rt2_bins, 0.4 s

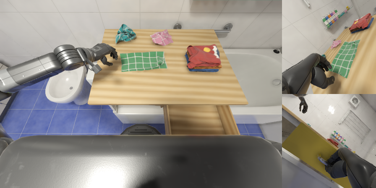R 38 -314 723, 71 1 -71, 71 1 71, 0, tips 15 42 123, 21 51 125, 4 46 123, -12 48 122, -28 57 110. L 478 152 923, 28 -20 -94, -77 53 -34, 24, tips 15 -27 125, 21 -66 126, 4 -66 125, -12 -67 121, -28 -69 109. Base. Head 0 62. Camera 75 1 1352, 43 0 -90, 0 -100 0

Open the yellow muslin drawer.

0 120 128 128 128 128 128 254 128 128 128 128 128 128 128 128 128 128 128 128 128 128 128 128 128 128 128 128 128 191 128 128 128 128 128 128 128 128 128 128 128 128 128 128 128 128 128 128 128 128
